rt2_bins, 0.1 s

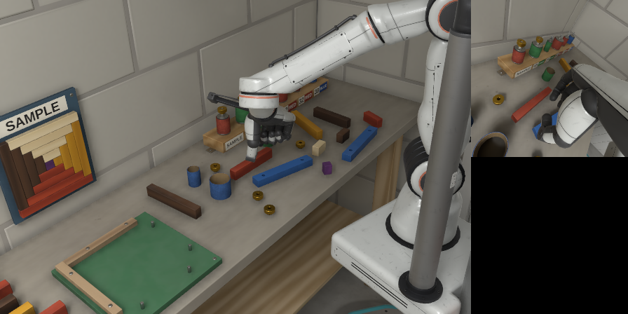R 458 194 81, 14 7 -99, 56 -83 2, 20, tips 24 37 155, 24 96 157, 9 62 105, -14 57 94, -30 55 84. Base. Camera -517 894 832, 71 -46 -54, -57 -82 -5

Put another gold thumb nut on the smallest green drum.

0 109 137 122 128 128 127 217 128 128 128 128 128 128 128 128 128 128 128 128 128 128 128 128 128 128
